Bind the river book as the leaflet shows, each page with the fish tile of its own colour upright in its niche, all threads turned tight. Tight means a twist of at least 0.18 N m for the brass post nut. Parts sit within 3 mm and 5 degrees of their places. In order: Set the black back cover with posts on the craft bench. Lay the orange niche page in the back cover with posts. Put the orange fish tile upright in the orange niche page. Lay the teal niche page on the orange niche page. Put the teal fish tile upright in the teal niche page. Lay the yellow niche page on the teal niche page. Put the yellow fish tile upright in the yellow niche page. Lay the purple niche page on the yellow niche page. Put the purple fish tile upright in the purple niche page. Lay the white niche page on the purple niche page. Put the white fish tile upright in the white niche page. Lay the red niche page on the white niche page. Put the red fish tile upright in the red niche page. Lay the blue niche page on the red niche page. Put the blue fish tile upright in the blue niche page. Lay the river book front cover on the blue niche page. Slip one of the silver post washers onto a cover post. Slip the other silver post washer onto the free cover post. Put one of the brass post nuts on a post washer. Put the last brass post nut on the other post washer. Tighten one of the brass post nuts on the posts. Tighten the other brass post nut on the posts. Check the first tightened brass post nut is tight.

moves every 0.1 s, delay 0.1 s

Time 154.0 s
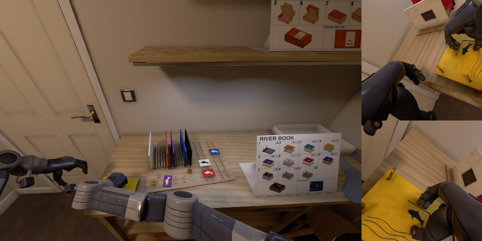C535 R423657329497600502506498600042t515518624i524575626m506575625r490541564l479539559e502604286 L378638332500600500439500421063t515493625i524414626m507414625r490460566l479460559e384604243

R501484500r500499501
R502495499500500499500r500499501
hold
hold
R517491504499501503500t500504501i500494500m500496500 L519490507501504501500t500496500i500503500m500504500
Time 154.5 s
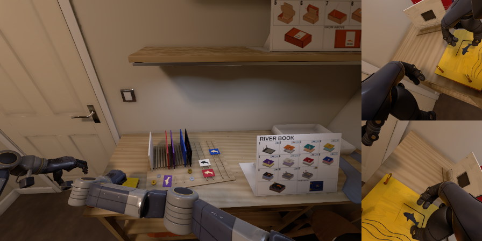C535 R423653329498600502506498600042t515518624i524575626m506575625r490540566l479539559e501602288 L378638332500600500439500421063t515493625i524414626m507414625r490460566l479460559e384604242

R534483508498501505500m500495500 L538481515503507502500t500489500i500511500m500512500e499496511
R543482511498501506500t500505500i500494500m500495500 L546477518504508502500t500489500m500512500e499494514
R542482511498502506500t500502499i500497499m500499499 L546478517503508502500t500489500i500511500m500512500e501495517
R540482510498502506500t500507498i500496499m500497499r500500499l500500499 L544479517504509502500t500490500i500513500m500512500e502494520
R539482510498501506500t500502500i500499500m500499500r500501500l500499500 L542480517504509502500t500490500i500513500m500512500e502493522
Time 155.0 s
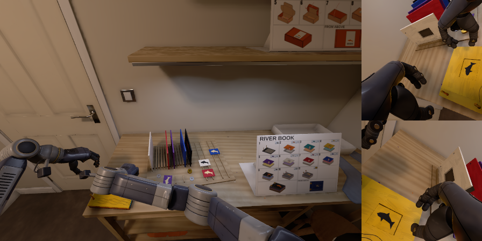C535 R440644334488599499509502600031t515523624i524568625m506570625r490540566l479539559e522613296 L398628341497600505429502430038t515480625i524426626m507428625r490460566l479460559e383601250

R539482510498501505500t500505500i500498500m500497500r500500499l500500499 L543481517504508502500t500489500i500513500m500511500e503492524
R540482510498502505500t501507499i499497499m500496499r500500497l501500497 L546483517504508502500t500489500i500507500m500505500e505492526
R540482510498502506500t500499500i500502500m500500501r500500501l500500501 L547487518504509502500t500495500i500505500m500504500e508493527
R540482510498501505500m500501501 L547491519504509502500t500497499i500502499m500501500e510494528
R540482510497501505500r500500502l500500502 L547495518504509502500t500496498i499503499m500504499e513495529
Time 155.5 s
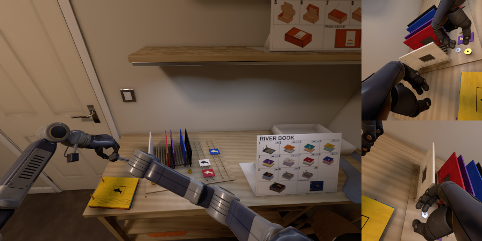C535 R461634340477597496511507599023t515529623i523566625m506567625r490540565l479539558e539620296 L422620352494599513418503443011t515467625i524441626m507441625r490460566l479460559e386597264

R539482510497502506500 L547498518504509502500t499498500i500500499m500501500e515496528
R539482510498502506500 L547499518504509502500i500499500e517495529
R539482510498501505500 L547500519504509502500e519495529
R540482510498501505500 L547500519504509502500m500499500e521494529
R540482510498502506500 L548499518504509502500e523493528
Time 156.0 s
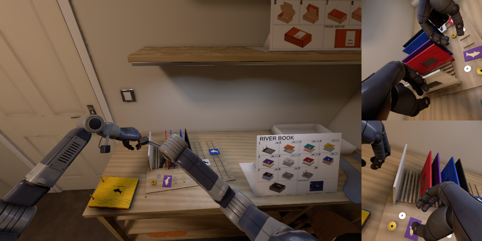C535 R482624346467594493512512598028t515526624i524569625m506568625r490540566l479539559e552623295 L447619363493598521409503458008t515465625i524442625m507442625r490460566l479460559e396594280

R539482510498502506500 L548499518505509502500e526493528
R539482510498501505500 L547500518505509502500e528492527
R539482510498501505500 L546501519504509502500
R539482510498501506500 L546502519504509502500
R539482510498502506500 L546506518504509502500
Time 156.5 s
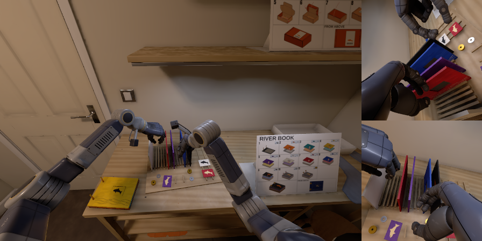C535 R503615352456589490514517598028t515526624i524569625m506568625r490540566l479539559e561622294 L473620374494596529403501475008t515465625i524442625m507442625r490460566l479460559e412590295

R536483509498502505500e516494504 L542509516504508502500
R522490505499501503500 L525507509503504501500
L507502502502501500500
hold
hold
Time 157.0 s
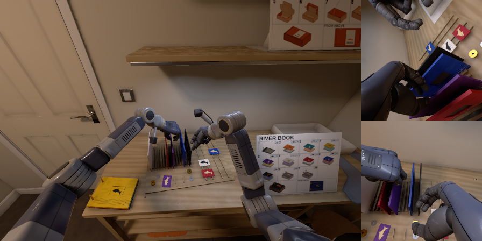C535 R515609355450586489514520597028t515526624i524569625m506568626r490540566l479539559e564621294 L487623380494594534401499484008t515465625i524441625m507442625r490460566l479460559e421589300

hold
hold
hold
hold
L500499498
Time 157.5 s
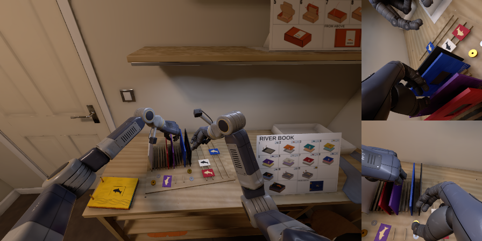C535 R515609355450586489514520597028t515526624i524569625m506568626r490540566l479539559e565621295 L487623380494594534401500484008t515465625i524441625m507442625r490460566l479460559e421589300

hold
hold
L499510503
L498518506
L498516505
L499509503500501500500
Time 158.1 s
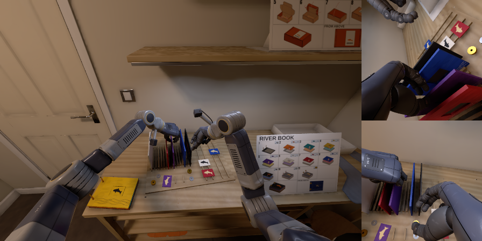C535 R515609355450586489514520597028t515526624i524569625m506568625r490540566l479539559e565621295 L486629383494594534401500484008t515465625i524441625m507442625r490460566l479460559e423591299

L499506501
L498504500
hold
L499500499
Lt500495500i500503500m500504500
Lt500494500i500504500m500505500
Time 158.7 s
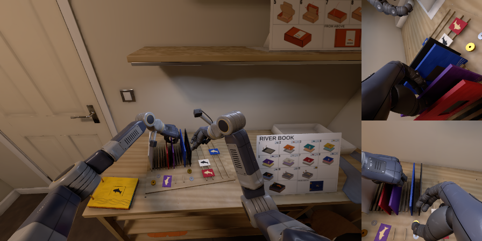C535 R515609355450586489514520597028t515526624i524569625m506568625r490540566l479539559e565621295 L486631383495594533401500485008t515465625i524441625m507442625r490460566l479460559e424592300

Lt500494500i500504500m500505500
Lt500499499i500503500m499500500
Lt501490497i499503499m499503498
Lt502483493i499506497m499507496r500500497l500500498
Lt503478491i498508496m500510495
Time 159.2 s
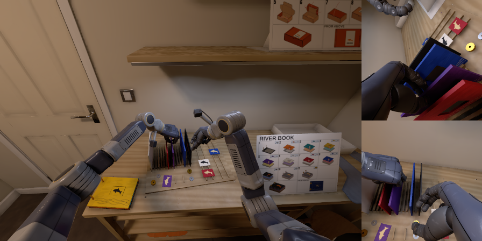C535 R515609355450586489514520597028t515526624i524569625m506568626r490540566l479539559e565621295 L486631383495594534401500484002t515462625i524444626m506444625r490460566l479460559e424592300

Lt502480492r500500497l501500497
Lr500500497
Li498509497r500500497l501499498
Lr500500497l500500498
hold
Lr500500497l500500498
hold
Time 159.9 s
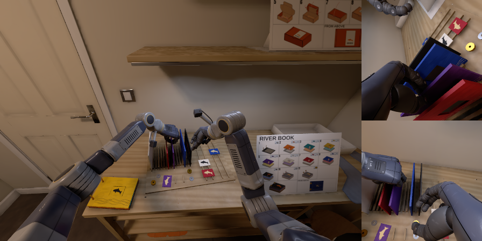C535 R515609355450586489514520597028t515526624i524569625m506568625r490540566l479539559e565621295 L486631383495594534401500485001t515460624i524444625m507444625r490460559l479460554e424592299

hold
Lr500499499l500499498
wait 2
L500483497r499499499l500499499e498490503
L501469493498500500500e496481505
L504465479492500499500
L506468466487500498500r500498499
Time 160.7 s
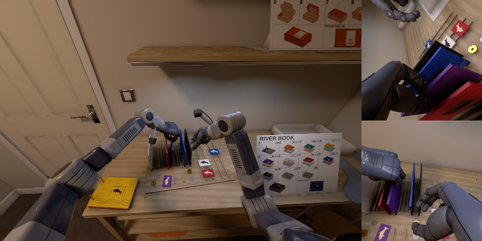C535 R515609355450586489514520597028t515526624i524569625m506568626r490540566l479539559e565621294 L486623381495595531401500484001t515460624i523444625m507444625r490459557l478458551e422586301

L507470458484500497500
L506472455482500497500
L507474454481500497500e496491501
L506475455481499497500
L503477460482497498500
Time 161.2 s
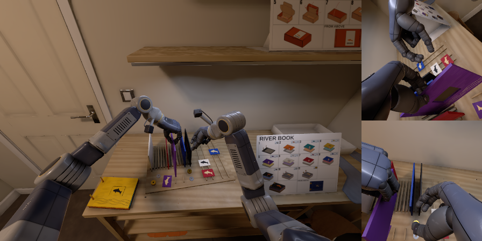C535 R515609355450586489514520597028t515526624i524569625m506568626r490540566l479539559e565621295 L491608357500600500401500484001t515460624i523444625m507444625r490457556l478458551e418582300

L499481466483495498500
L493488477485491497500
R499500499 L487495489487487498500
L483500497489484499500
L481502501491484500500e486502492
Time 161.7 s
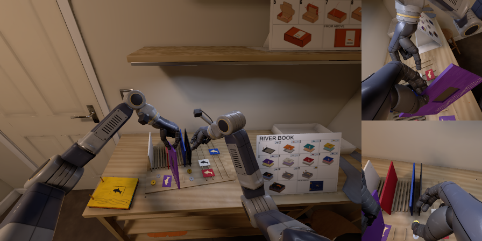C535 R514609355450586489514520597028t515526624i524569625m506568626r490540566l479539559e565621295 L487601344507596474405498468001t515460624i523444625m507444625r490457556l478458551e412584297

L481504504491484500500e486500492
L481504505492483500500e488503492
L481504505492483500500e489505491
L481504505492483500500e489504491
L481505505493483500500e489504491
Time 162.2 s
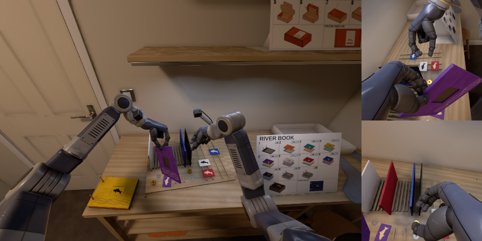C535 R514609355450586489514520597028t515526624i524569625m506568625r490540566l479539559e565621294 L477603347518591463421491440001t515460624i523444625m507445625r490457556l478458551e405586292

L481505504493483500500e489503491
L481504504492484500500
L480504505492484500500t502482493m498510495
L480504505493483500500
R498498499499500501500 L481504505493483500500
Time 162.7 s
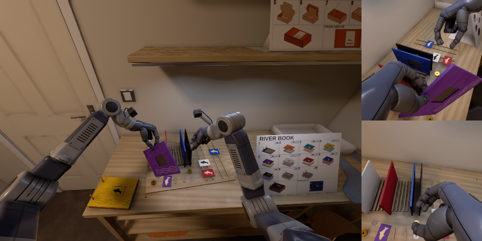C535 R514609355450586489514520597028t515526624i524569625m506568625r490540566l479539559e565621294 L467606349531585458443481420001t515460624i523444625m507445625r490457556l478458551e399588287

R485493498497502507500 L481504504492483500500
R472488498496503514500 L481504504492483500500
R465487497495504517500 L481505504493484500500
R464487497494505518500 L480505504493484500500e492497494
R464486497494504518500 L481504504492483500500
